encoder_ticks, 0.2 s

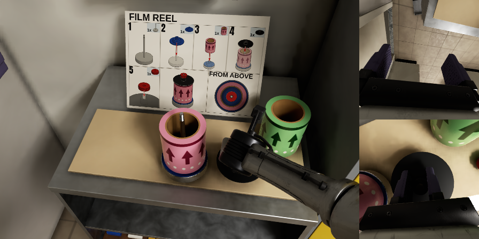R joints 100 57 -125 102 52 -46 -107, 597 -373 974, 57 -8 -82, -14 -99 0, 27. L joints 118 35 -99 91 113 -96 56, 536 172 1257, 0 0 -100, 0 -100 0, 94. Torso joints 378. Base. Camera 148 -312 1607, 64 14 -75, 15 -99 -5
3191,2700,631,3209,2642,1521,835,27,3387,2443,916,3084,3331,954,2682,94,378,0,0,2048

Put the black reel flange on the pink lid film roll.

3254,2719,645,3235,2712,1474,779,0,3387,2443,916,3083,3330,954,2682,94,378,0,0,2048
